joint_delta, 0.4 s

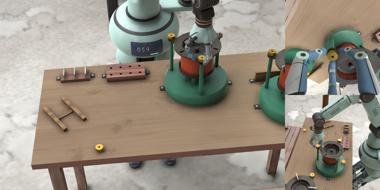R joints -23 18 99 -4 56 -170, 442 183 230, 0 -1 -100, -97 -26 0, 39, tips 0 -28 146, 24 14 146, -24 14 146. Torso joints 278. Base. Camera 1838 -93 1289, -75 2 -66, 8 100 -5

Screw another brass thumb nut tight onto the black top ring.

R500500500500500500492t500504500i496498500m503498500
